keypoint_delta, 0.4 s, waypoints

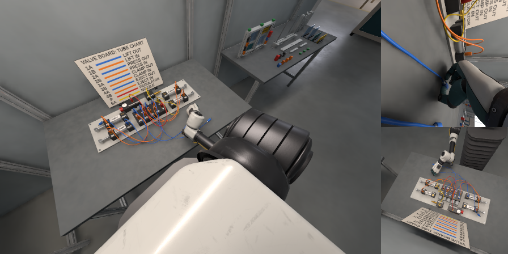R 44 694 495, 48 79 39, -63 0 78, 9, tips 17 29 107, 18 64 108, 7 44 74, -10 40 66, -21 39 60. Base. Head -45 60. Camera 695, 0 87 50, 100 0 0

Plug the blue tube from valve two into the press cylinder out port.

R501502500495500505505501492t501505500i501493500m500500500r500500500l500500500
